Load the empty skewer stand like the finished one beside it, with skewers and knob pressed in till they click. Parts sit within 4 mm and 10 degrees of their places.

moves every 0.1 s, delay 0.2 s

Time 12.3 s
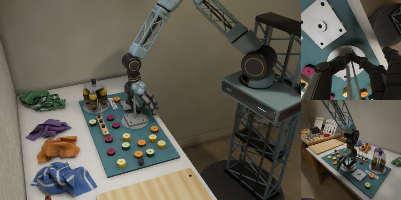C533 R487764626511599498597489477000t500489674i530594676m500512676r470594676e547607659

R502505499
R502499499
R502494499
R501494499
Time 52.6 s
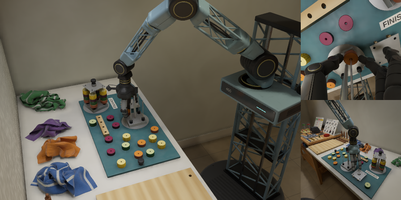C533 R472762619501600502514498599042t500466676i530597675m500532678r470604673e538604586

R500463500500496500500i500518489r500515489e519477503
R500453499500495500500i500515489r500512491
R501447497500494500500i500510492r500506495
R503448493500494500500i500507494r500505495
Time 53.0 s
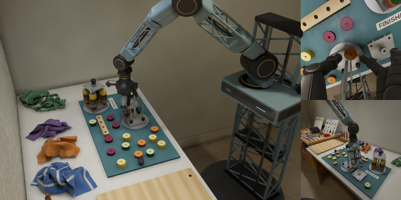C533 R472751619500600502510498600049t500463676i530615665m500535678r470617664e546596586

R508458480500494499500
R514472466500494499500i500502498m500501500r500505496
R518487454500494499500
R519497450500494500500t500498500m500502500
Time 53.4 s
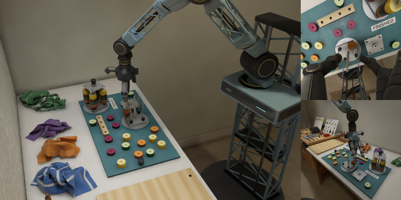C533 R474731613500600502501498600049t500463676i530623658m500535678r470619662e558585584

R520503450500494499500r500505496
R520505450500493499500
R520504449500493500500r500502498
R520505449500494500500
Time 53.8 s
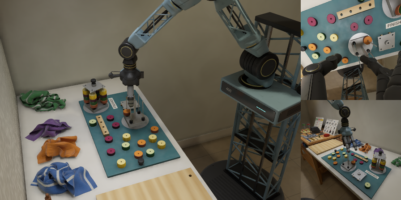C533 R482730593500600502492498600052t500461676i530624657m500537678r470624658e566582575

R519511451500494500500
R517520456500494499500
R513533469499494499500
R507544482499494500500
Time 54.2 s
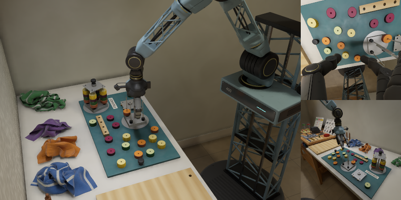C533 R491734572499600503483497598052t500461676i530624657m500537678r470625657e571582567

R502550494499495500500
R501548499499495500500
R501537500499496500500
R500524501
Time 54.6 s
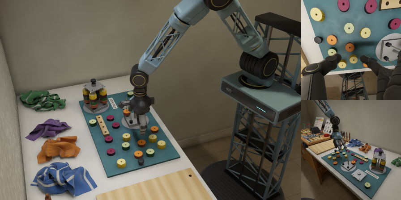C533 R493752565500600502475498597052t500461676i530624657m500537678r470625657e560591563

R500512501500500501500
hold
hold
hold
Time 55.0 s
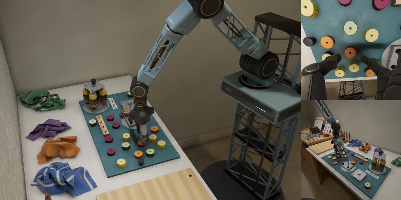C533 R494762565500600502472498596053t500461676i530624657m500537678r470625657e556595562

R500506500
R500513500
R500519500
R500520500t500502500m500499500
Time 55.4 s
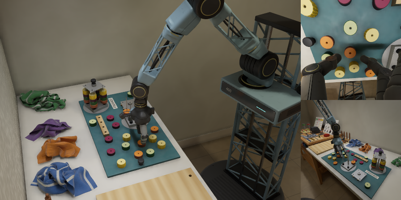C533 R494763565500600502472498596053t500461676i530624657m500537678r470625657e555597562

R501517500t500505500m500495500
R500511500t500509500m500492500
Rt500510500m500489500
R500501500t500503500i500499501m500497500r500499501
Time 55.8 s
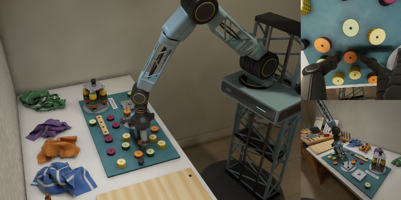C533 R494771565500600502472498596048t500463676i530624657m500534678r470625657e550601561

Rt500506499i500493506m500493498r500494505
Rm500492497r500493506
R500499500500499500500t500506499i500492506m500491498r500493506
R500490500500498500500i500492506r500492506
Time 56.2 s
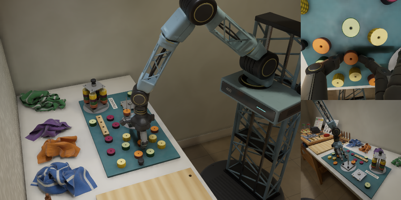C533 R494771565500600502472498596037t500469676i530621660m500529678r470622659e550601561

R500478500500497500500i500492506r500492506
R500462500500494500500t500506498i500492505r500492506
R500451500500492500500i500492505r500492505
R500444500500490500500i500492505r500492505
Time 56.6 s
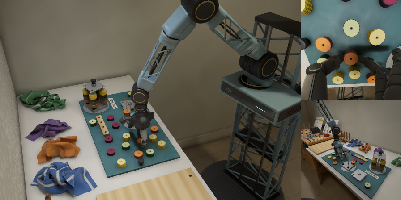C533 R494765565499600502469498595036t500469676i530612667m500528678r470613667e555595563

R500443501500490500500i500492505
R499444505501490499500t500505499i500492505r500494503
R498448513501490499500
R497460528500490499500i500497501r500495502
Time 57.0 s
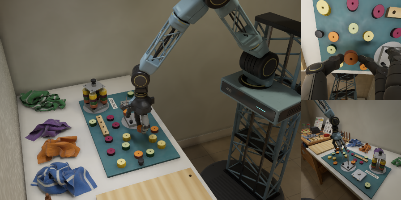C533 R494742565498600501456498590036t500470676i530602673m500529678r470604672e570582569

R496474544500490499500r500495502
R495487554500490499500r500495502
R494493555500490500500i500498501r500496502
R495496556500490500500
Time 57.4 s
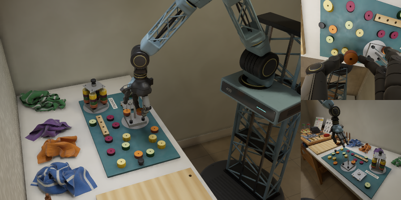C533 R492727579499600502443498582036t500470676i530597675m500529678r470598675e574576580

R495496556500490500500
R495496556500490500500
R495497555501490500500
R495502553501491500500
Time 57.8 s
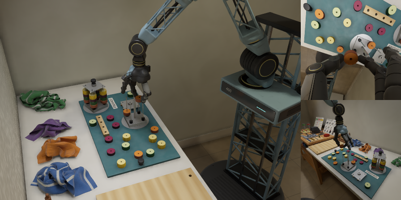C533 R490725602498600501431498573036t500470676i530596676m500529678r470595676e572574592

R495508547500492500500
R497514531500494500500
R499516514501496500500
R500510503
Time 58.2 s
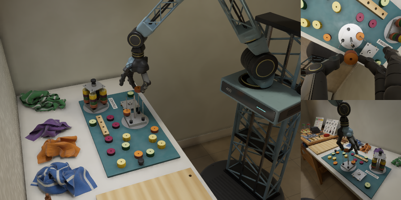C533 R488727623498600501423498563036t500470676i530595676m500529678r470595676e567577601

hold
hold
hold
R500507499
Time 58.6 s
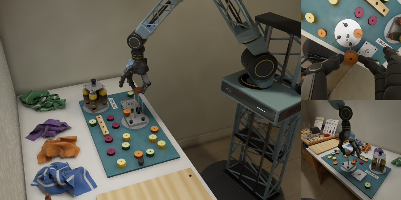C533 R487730625498600502421498561036t500470676i530595676m500529678r470595676e565578601

R501514500
R501520500
R500523500
R500533499
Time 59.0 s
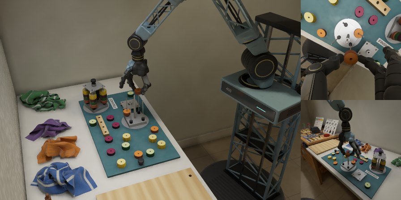C533 R488734625498600502421498561036t500470676i530595676m500529678r470595676e562580601

R500543500
R501547500
R501544500t500504499i500499500m500493498
R500533500t500501500i500499500m500498500
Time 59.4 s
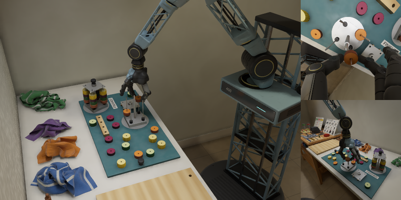C533 R488749625499600502421498561036t500470676i530595676m500529678r470595676e551588602

R500522500t500499500i500501500m500501500
R500510500i500501500
Rt500499500m500501500
Rt500499500m500501500
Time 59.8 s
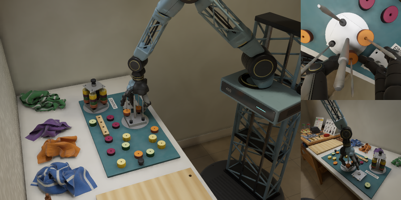C533 R488762625499600502421498561038t500469676i530596676m500530678r470594676e545594604

Rt500497500m500503500
Rt500494500i500509495m500505500r500510495
R501491500i500516491r500517491
R500480500i500521487r500520488
R500465500499499500500i500516489r500516489
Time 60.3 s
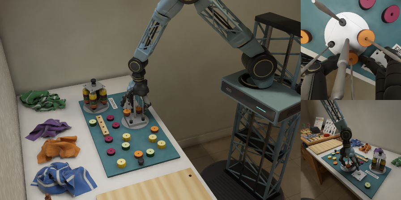C533 R488762625498600502421498561046t500465676i530600674m500534678r470599674e546593604

R500455500499497500500i500513490r500514489
R500453500500492500500i500509493r500510492
R500457499500486499500i500506495
R501461497500483499500
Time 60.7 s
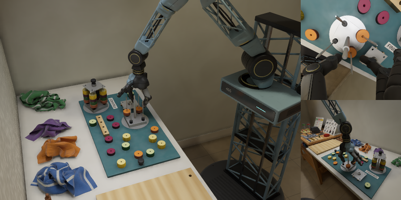C533 R488747625498600501419498559050t500462676i530620661m500535678r470620661e557584603

R504463494500482499500r500501499
R511471484500482500500i500502498r500501499
R516482474500482500500
R520494469500482499500
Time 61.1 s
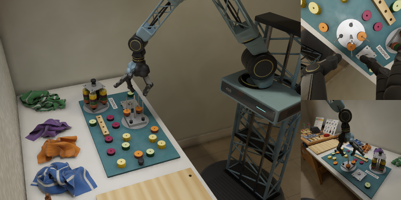C533 R489730623498600501407498537050t500462676i530623659m500535678r470624658e568576604

R521502468500482499500
R521507468500483499500i500503497
R521508467500483500500t500499500m500501500
R521509468500482500500m500502500
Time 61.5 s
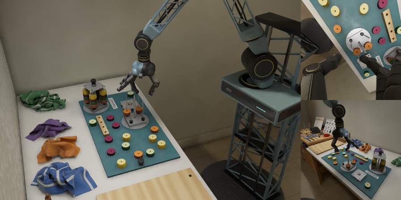C533 R497728610498600501401498512050t500462676i530623659m500535678r470624657e575572602

R521512469499482500500
R517520474499482499500t500499500m500501500
R513528479499482499500
R508535487500482500500
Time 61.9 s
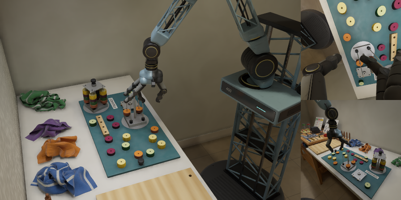C533 R506733597497600500401497485052t500462676i530622659m500537678r470624657e576572599

R504537494500483500500
R502540498499487500500
R500542500499493500500
R501535501
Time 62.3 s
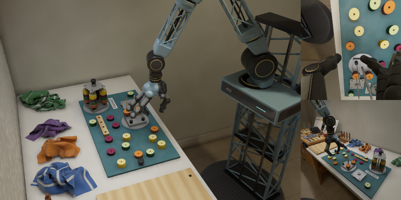C533 R509748592498600500408498461053t500461676i530622659m500537678r470624657e564579599

R500524500
R500512500
hold
hold
